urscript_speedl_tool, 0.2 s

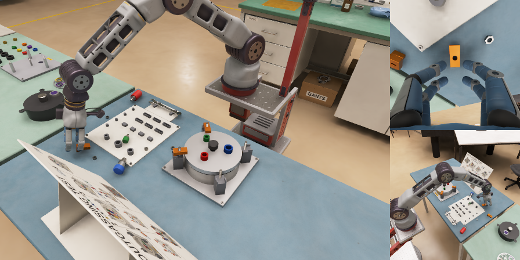R -399 627 666, -26 96 -11, 40 1 -92, 30, tips 18 -23 146, 18 23 147, -18 22 146, -18 -23 146. Base. Camera 665, 2 64 77, 100 -2 0

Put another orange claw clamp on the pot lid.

speedl(in_tool([0.010, 0.000, 0.038, 0.00, 0.00, 0.00]), a=5)
rq_move(194)
set_thumb([0.000, 0.000, 0.000])
set_index([0.000, 0.000, 0.000])
set_middle([0.000, 0.000, 0.000])
set_ring([0.000, 0.000, 0.000])
set_base([0.000, 0.000, 0.00])
